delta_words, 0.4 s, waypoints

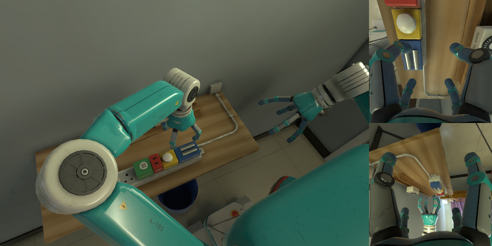R 295 564 358, -61 79 -6, -49 -43 -76, 126, tips 0 -73 123, 72 0 123, 0 72 123, -72 0 123. L 0 600 335, 0 100 0, -94 0 35, 83, tips 0 48 123, 48 0 123, 0 -48 123, -48 0 123. Base. Camera 1551, 2 85 52, 100 -2 0

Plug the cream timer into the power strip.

R right 0 tipaway 0m500500500 L left 58 down 6 away 89 ccw 2 open 1t500501500i501500500m500500500r500500500 B500500500
